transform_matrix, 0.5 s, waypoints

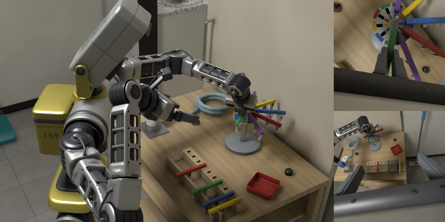R 320 -152 546, 58 60 -55, 70 -72 -5, 110. L 544 347 213, 15 47 -87, 96 -29 0, 11. Base. Camera 368 -1201 1236, -6 83 -55, 100 8 1
right matrix: 0.421 0.697 0.581 0.320 0.352 -0.716 0.603 -0.152 0.836 -0.050 -0.547 0.546; gripper: 0.110
left matrix: 0.254 0.956 0.149 0.544 0.830 -0.294 0.474 0.347 0.497 0.003 -0.868 0.213; gripper: 0.011
base: 0.000 0.000 0.000

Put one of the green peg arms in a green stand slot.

right matrix: 0.422 0.696 0.581 0.320 0.352 -0.716 0.603 -0.152 0.836 -0.050 -0.547 0.546
left matrix: 0.247 0.958 0.145 0.546 0.832 -0.286 0.476 0.347 0.497 0.003 -0.868 0.204; gripper: 0.000
